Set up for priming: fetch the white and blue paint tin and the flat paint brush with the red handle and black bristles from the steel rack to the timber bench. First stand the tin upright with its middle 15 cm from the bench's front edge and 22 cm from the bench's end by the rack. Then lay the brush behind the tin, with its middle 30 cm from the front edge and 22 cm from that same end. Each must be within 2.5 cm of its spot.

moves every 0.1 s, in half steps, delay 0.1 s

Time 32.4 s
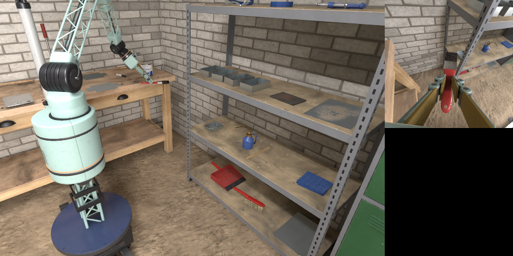C528 R417639719563577510518498402021e359472651

R446454608504482500500
R448454609504482498500
R451454608504484498500
R450454610505482499500
R450456610505482499500
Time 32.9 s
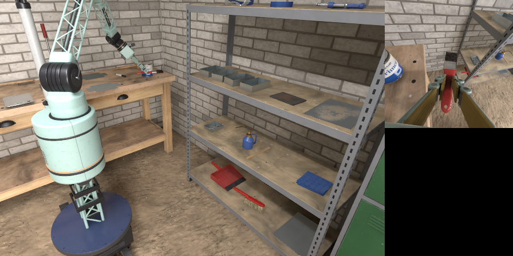C528 R402626748561577518531498405021e350473653

R450456610505482499500
R450458610505480499500
R451462611505480499500
R450464612505480499500
R449468614505480499500
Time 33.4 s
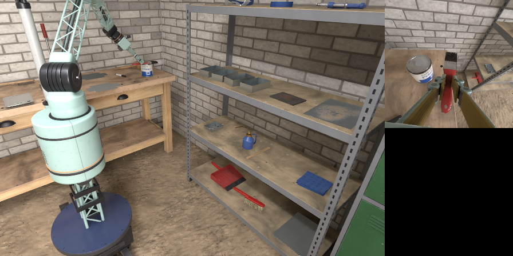C528 R388615778557577528546498411021e343479658

R448474616506478497500
R450484617508478498500
R451494620508476498500
R451506620508476498500
R456528615508478498500
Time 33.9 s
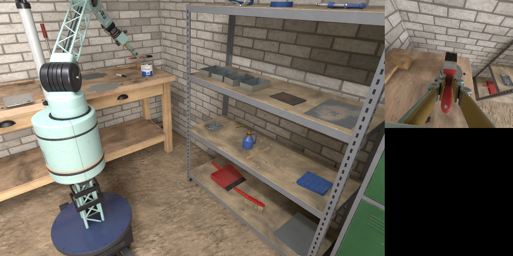C528 R374610809552577537561498421021e338494668

R462552608508478498500
R473578593507480500500
R484594574507484500500
R494598554507488500500
R498594538506490501500
